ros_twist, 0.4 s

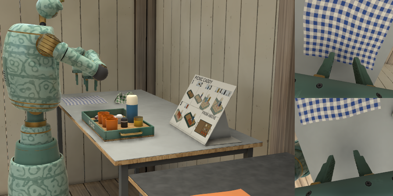R 360 81 121, 0 15 -99, 100 2 0, 44. L 365 397 113, -1 -4 -100, -100 -1 1, 42. Base. Camera -256 -2447 556, 36 91 -19, 93 -37 0

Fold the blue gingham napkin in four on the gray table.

right_twist: {linear: {x: 0.002, y: 0.155, z: -0.036}, angular: {x: 0.06, y: 0.01, z: 0.00}}
right_gripper: {position: 0.044}
left_twist: {linear: {x: -0.002, y: 0.072, z: -0.043}, angular: {x: -0.03, y: -0.01, z: 0.00}}
left_gripper: {position: 0.042}
cmd_vel: {linear: {x: 0.000, y: 0.000}, angular: {z: 0.000}}
